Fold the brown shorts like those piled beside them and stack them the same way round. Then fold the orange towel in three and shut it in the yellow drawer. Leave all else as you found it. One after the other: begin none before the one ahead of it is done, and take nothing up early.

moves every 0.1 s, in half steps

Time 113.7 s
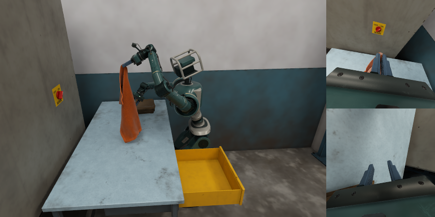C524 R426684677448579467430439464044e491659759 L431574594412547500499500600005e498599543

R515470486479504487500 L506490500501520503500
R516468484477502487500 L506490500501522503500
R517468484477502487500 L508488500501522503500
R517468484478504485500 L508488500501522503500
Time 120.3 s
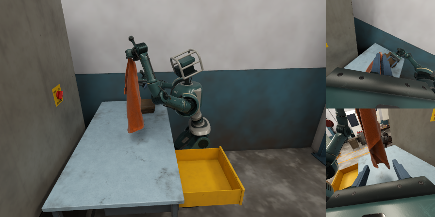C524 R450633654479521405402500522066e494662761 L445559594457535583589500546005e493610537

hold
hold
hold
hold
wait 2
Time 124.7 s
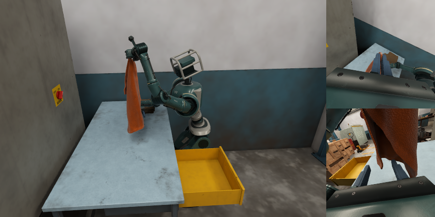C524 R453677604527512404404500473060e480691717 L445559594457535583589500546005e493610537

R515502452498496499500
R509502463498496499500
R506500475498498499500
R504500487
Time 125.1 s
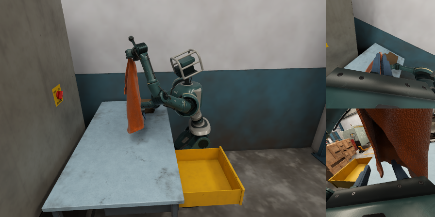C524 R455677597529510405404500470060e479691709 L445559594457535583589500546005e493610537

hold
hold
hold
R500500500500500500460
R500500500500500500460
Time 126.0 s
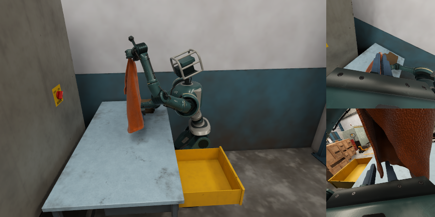C524 R455677597529510405404500471023e479692709 L445559594457535583589500546005e493610537

hold
hold
hold
hold
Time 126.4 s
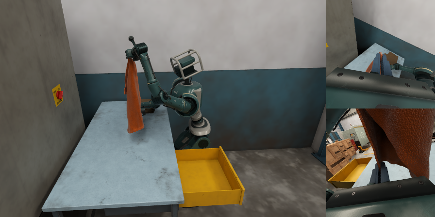C524 R455677597529510405404500471003e479692709 L445559594457535583589500546005e493610537

hold
hold
R493496521505502504500 L502500494501498498500
R486492544513504506500 L503500484504494495500
R482486566520506510500 L503502476504490493500
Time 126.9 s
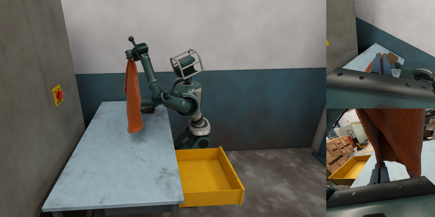C524 R453676603527518405404499473003e478689714 L445559592455534582587497549005e494610536

R478484577524506512500 L502504467505486491500
R474480578526508512500 L501508463505484491500
R472474575526508512500 L500510460505484489500e522506477
R473472567526508512500 L496510459505486489500
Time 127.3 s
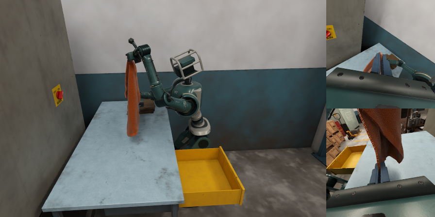C524 R447671620518537409403494478003e476678728 L445561584448535578580489558005e498612532

R472470563525508514500 L497510457505486489500
R472468556526508512500 L493514456504484489500
R471464554526508512500 L492514451504484489500
R469458551527510513500 L491516449505484489500
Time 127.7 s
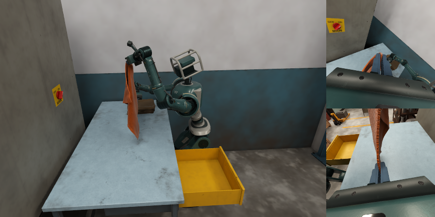C524 R441663632508556417402489483003e474665735 L444564574443537573572480566005e501613529

R470454549527510515500 L488520446505484491500
R470452543525508514500 L486522443505486491500
R469450539526508512500 L486524443505486489500
R468446530526508512500 L484528443505484489500
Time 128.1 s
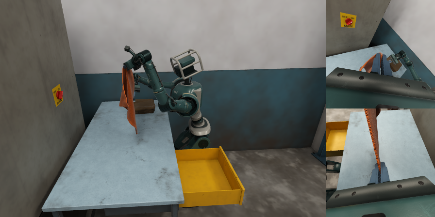C524 R435654641498569428402483486003e473650736 L441568563438538569564473572005e503617526

R467446519526510512500 L484530445505484489500e518514483
R467444513527510515500 L484534445505484489500
R465442510527508515500 L482540444504484489500
R465440510526508512500 L480546443504484489500
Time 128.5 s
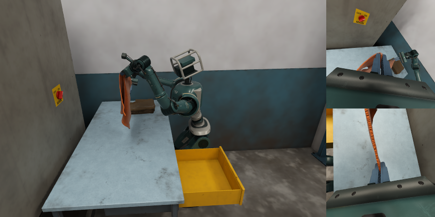C524 R427639645485583446404475489003e470635730 L437577549433541562551465579005e507620522

R463440510526510512500 L477550445505484489500
R465446510525510514500 L478552451505484491500
R466452508525508514500 L478554457505484491500
R466460508525508514500 L478560464505486491500
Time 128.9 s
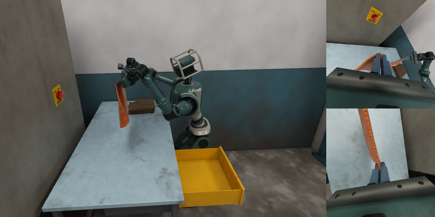C524 R420628647474589463406469490003e471621719 L432588539429544556539458582005e510627518

R467466504525508514500 L477566466504486489500
R469468499523508513500 L478570470504486489500
R468470496524508512500 L477574474505488491500
R468474494524508512500 L477582478505488491500
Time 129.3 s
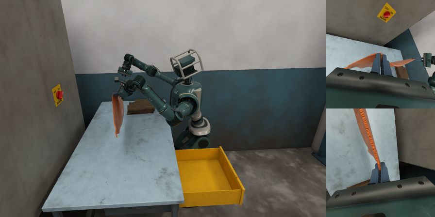C524 R413621646465592482408463489003e473611707 L426605533428547550528453584005e514634515

R469480490521508513500 L477584480505488491500e534528485
R476486490517506512500 L481570486502488492500
R485490493512504508500 L488546492501492496500
R492496498 L494524498501496498500
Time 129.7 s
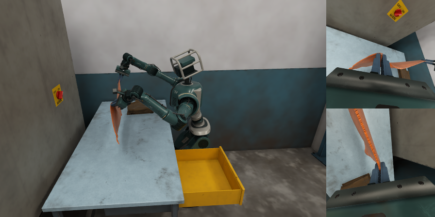C524 R408618645458591494410458488003e475607696 L423618530426550546519450585005e520639513

hold
hold
hold
hold
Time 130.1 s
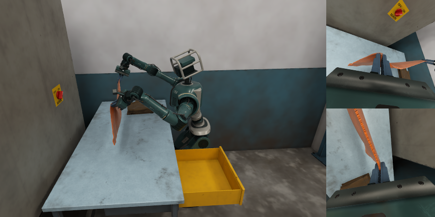C524 R408618645458591494410458488003e475607696 L423618530426550546519450585005e520639512

hold
hold
hold
hold
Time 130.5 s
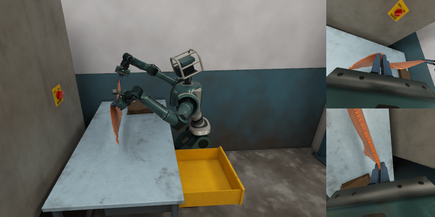C524 R408619645458591494410458488003e475607696 L423618530426550546519450585005e520639512

hold
hold
hold
hold
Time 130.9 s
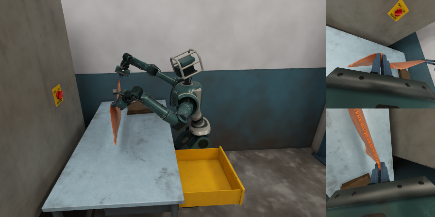C524 R408619645458591494410458488003e475607696 L423618530426550546519450585005e520639512

hold
hold
hold
hold
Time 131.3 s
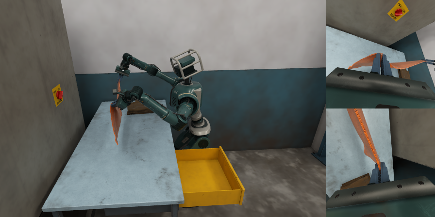C524 R408619645458591494410458488003e475607696 L423618530426550546519450585005e520639512

hold
hold
hold
hold
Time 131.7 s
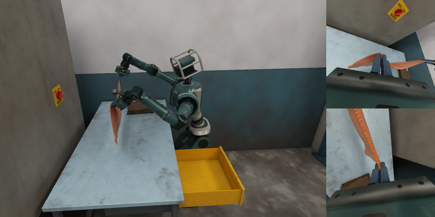C524 R408619645458591494410458488003e475607696 L423618530426550546519450585005e520639512

hold
hold
hold
hold
hold
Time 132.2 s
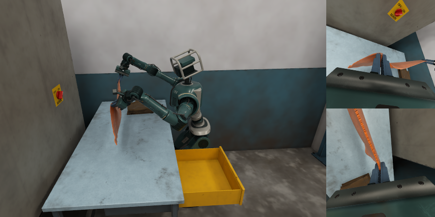C524 R408619645458591494410458488003e475607696 L423618530426550546519450585005e520639512

hold
hold
hold
hold
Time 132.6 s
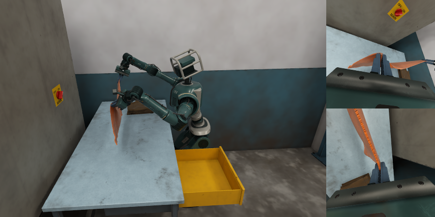C524 R408619645458591494410458488003e475607696 L423618530426550546519450585005e520639512

hold
hold
hold
hold
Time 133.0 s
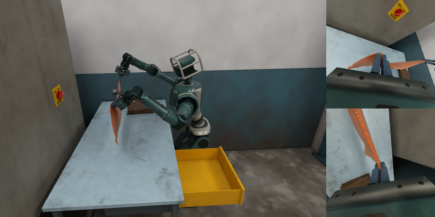C524 R408619645458591494410458488003e475607696 L423618530426550546519450585005e520639512

hold
hold
hold
hold
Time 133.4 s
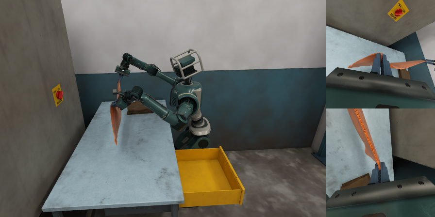C524 R408619645458591494410458488003e475607696 L423618530426550546519450585005e520639512

hold
hold
hold
hold
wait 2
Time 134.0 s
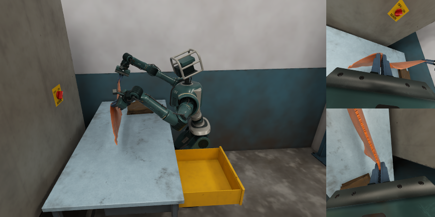C524 R408619645458591494410458488003e475607696 L423618530426550546519450585005e520639512

hold
hold
hold
hold
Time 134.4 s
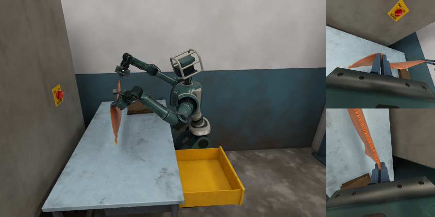C524 R408619645458591494410458488003e475607696 L423618530426550546519450585005e520639512

hold
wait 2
B498500503
B493499516
R502498501 B487498533
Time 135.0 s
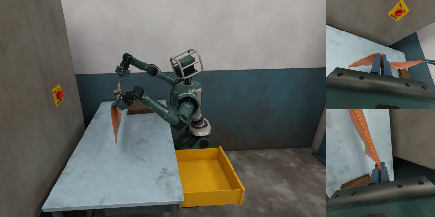C524 R409619644458591493410458488003e475607694 L424618529426550545519450585005e524639512

B483497544
R503496499501500503500 B482497543
L500500500 B487498530
B495499512
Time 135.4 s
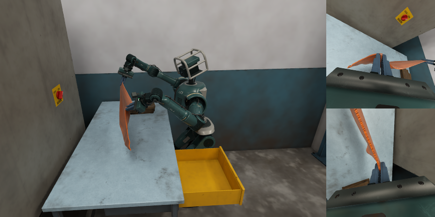C524 R418618626459590489413457476003e477607686 L448618515421549536508450586005e547639511

hold
hold
hold
hold
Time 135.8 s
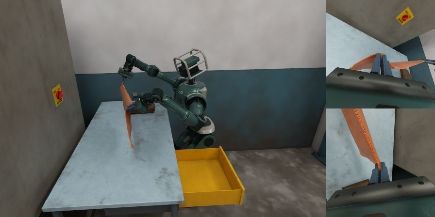C524 R417618626459590488413457476003e477607686 L448618515421550536507450586005e547639511

hold
hold
E498503
E488521
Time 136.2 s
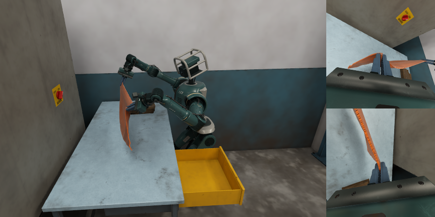C524 R417618626459590488413457476003e477607686 L448618515421550535507450586005e547639511

E471552
E453583
E443601
E444599
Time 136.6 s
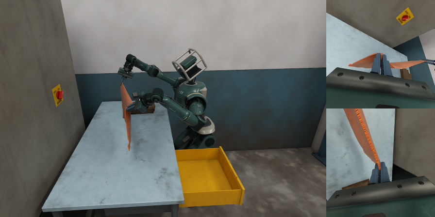C524 R418618626459590488413457476003e477607686 L448618515421550535507450586005e547639511

E457576
hold
hold
hold
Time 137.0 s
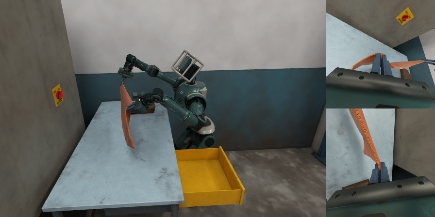C524 R418618626459590488413457476003e477607686 L448618515421550535507450586005e547639511

hold
hold
hold
hold
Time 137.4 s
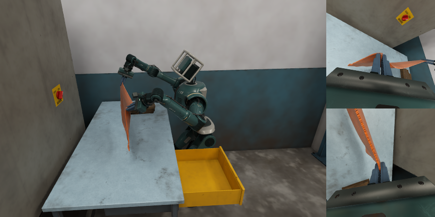C524 R418618626459590488413457476003e477607686 L448618515421550535507450586005e547639511

R491500523 L485500522496502500500
R480502548500502502500 L466502546492504501500
R471504573500504502500 L451504570486506500500
R467506585500504502500 L444508580484508500500
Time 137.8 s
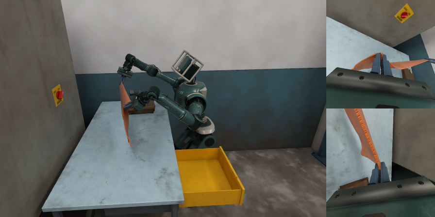C524 R414619635458590489413456477003e475608694 L441619524422552535510455589005e542638512

R469508587500504504500 L446510580482508500500
R471512583500504504500 L448512578482508502500
R476514578500504502500 L452514575482510502500
R479516574500504502500 L457518569484510502500e462488515
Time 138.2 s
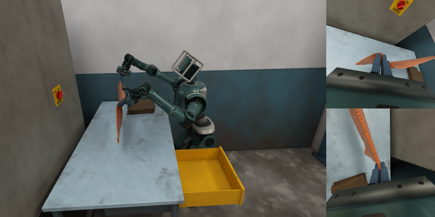C524 R408621652455589489413454480003e473611709 L431621539424555533515466593005e530637515

R479518568500504504500 L462520564484510502500
R482520564500504504500 L466520560482510502500
R487522557499504504500 L471524555482508500500
R487524553500504504500 L474526549482508500500
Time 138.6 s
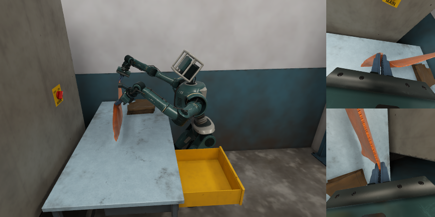C524 R404626668453588490414452483003e474615721 L422626554426560530523480595005e522635519

R490526549500504504500 L478528544482510502500
R493528543500504502500 L481528540482510502500
R493530537500504502500 L484530534482510500500
R494530533500504504500 L488532529482510500500
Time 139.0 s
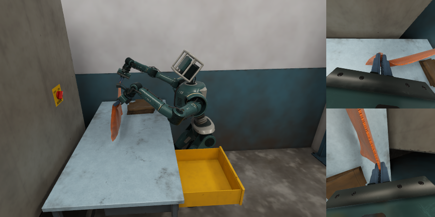C524 R402632677451587491415450486003e475620729 L417633563428563527530493595005e517635522

R497534528500504504500 L491534523482508502500
R497532522500504504500 L494534519484508502500
R498534516500504502500 L497536512484508500500
R500538512500504502500 L501538506486508498500e502502498
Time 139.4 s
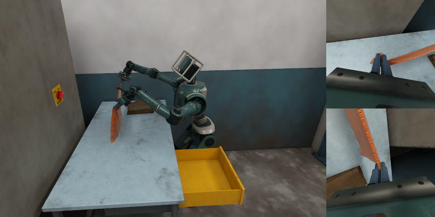C524 R401638682448585492416448488003e476625736 L416639568429566524535504593005e514636523

R505550509 L508548503490508497500
R512560503 L514558502495506495500
R518564502 L520566499497504492500
R524562503 L526564499497506492500
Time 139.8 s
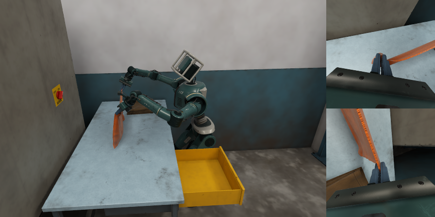C524 R403650683448585493416447489003e477631741 L417651569432569523540509591005e517639521

R531556506500500496500 L534556502497506490500
R539550507501502494500 L542552503498506488500
R547546508501502494500 L550546502498506486500
R553544509503500494500 L556544503498506486500
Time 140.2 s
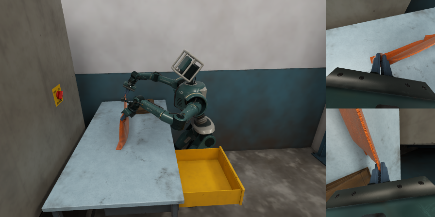C524 R410661684450586493415449489003e480636747 L425663569439575525545507589005e521643518

R555542509503500494500 L560542506496506485500
R557544509501500494500 L560542506496506485500e532500486
R555544509501500494500 L558542505498506486500
R553544509501502492500 L556542505498506486500
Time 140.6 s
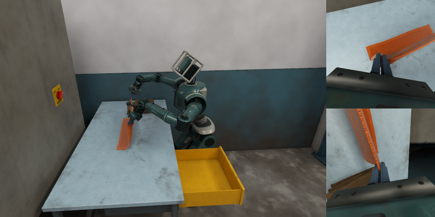C524 R423672686453588494413453488003e485640753 L439673571449582526550503587005e528644515

R549544508501502492500 L552542503498506488500
R549546508501500492500e518508518 L550544502498506488500
R551546508503500490500 L550544502498506488500
R551546508503500490500 L552544503498506486500
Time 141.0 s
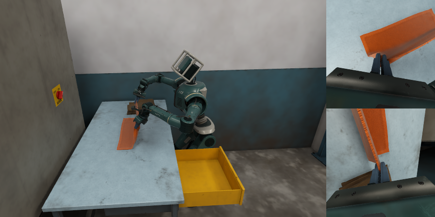C524 R434682687458591494410458488003e489642757 L450683573457586527553500585005e533646513

R549546510501502492500 L552542505498506488500
R551546510501502492500 L552542505498506488500
R551544508503500492500 L552542505498504488500
R549544508503500490500 L552542503498504486500
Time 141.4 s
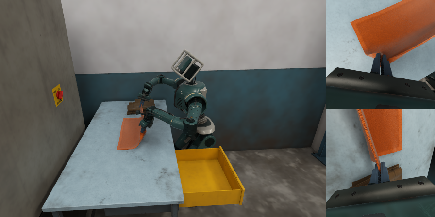C524 R445692688463593495408463488003e493646761 L461692574466590528556496583005e538647512

R551544508501500488500 L554542503496506485500
R551544508501502488500 L554542503496506487500
R551544508504502486500 L554542505496504487500
R553544511504500486500 L556542503496504487500
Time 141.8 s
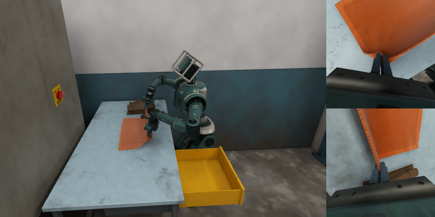C524 R455700689470595496406469488003e495649763 L470700575474593527559493581005e542649511

R553544511502500486500 L558540503496504487500
R553542509502500486500 L558540505494506485500
R551542508504500486500e507506505 L558542503494506485500
R549540510504500486500 L554540503496504487500
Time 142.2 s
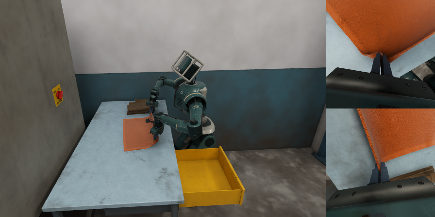C524 R467711691481598497403480487003e498651765 L484710577485596524561490579005e545650511

R539532509503500490500 L544530502495502489500
R527524507503500492500 L532520502497502492500
R514512504 L518510500
L506504497
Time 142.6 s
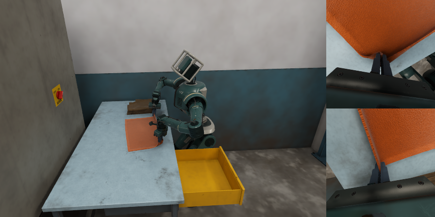C524 R474716692486599498402486487003e499653766 L491715578490597523561488578005e546651511

hold
hold
R500500500500500500500
hold
hold
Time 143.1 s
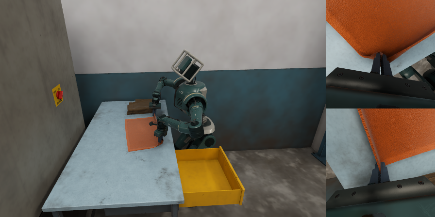C524 R474716692486599497402485487003e500653766 L491715578491597523561488578005e546651511

hold
R498500502502500500539
hold
hold
hold
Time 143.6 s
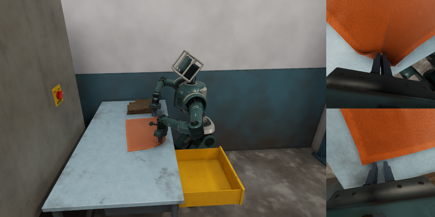C524 R474716692486599498402485487023e499653765 L491715578491597522561488578005e546651511

R500500500
hold
R502500500 L502500500500502500500
R510500503500502498500 L511500507496502498500
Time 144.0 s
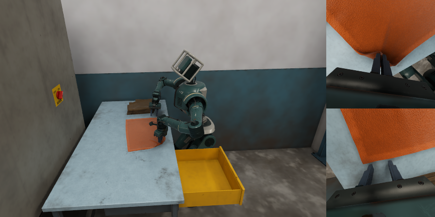C524 R474716692486599498402485487042e499653765 L491715577491597522562488578005e547651511

R521496509502502496500 L523500513493502493500
R531478506503502492500 L531500510491502491500
R538456499501500490500 L536500503491502491500
R523434479 L531498498493500493500
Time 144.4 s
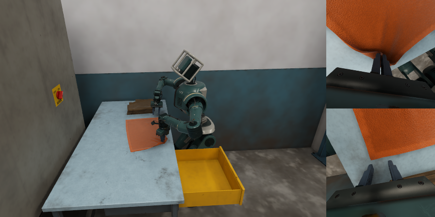C524 R480712693491600499401491488042e501651766 L497715579496599516562489578005e544652511

R499422458500500498500 L519496494495500495500
R485440442498504500500 L507496495
R482470437494508501500 L502498498498500498500
R480490433490510503500e449492453 L500500500498500500500
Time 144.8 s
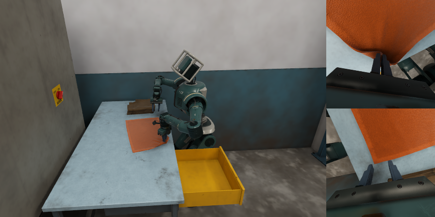C524 R479699682491600497401491491042e489648758 L500715578499599514561490578005e545651511

R477494427488512502500
R474494422488512502500
R470494418487512504500
R469496413487514504500
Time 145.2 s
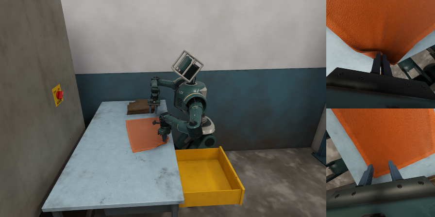C524 R473698664488599489401488501042e478647745 L500715579498599513561491578005e544652511

R469498409488514502500
R468498405488512502500
R467496407487512504500
R466496405485512504500
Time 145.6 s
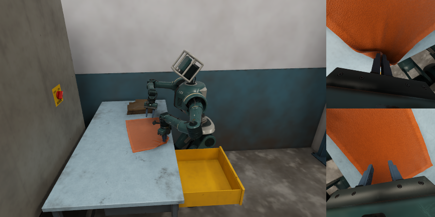C524 R466697644485597482402487512042e470649729 L500715578498599513561491578005e544652511

R464496403485512504500
R464498403487512504500
R466498403487512504500
R465500407487512504500e491502428
